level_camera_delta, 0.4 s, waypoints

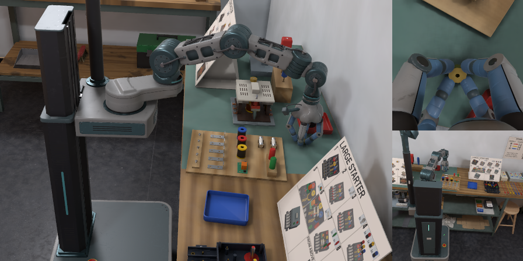R 440 997 1472, -1 100 0, 39 0 92, 21, tips 0 -20 158, 20 0 158, 0 20 158, -20 0 157. Base. Camera 1017, 3 55 83, 100 -6 0

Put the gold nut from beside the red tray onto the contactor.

R500486500500499500485t500509496i488500495m500488494r509500496 B500500500
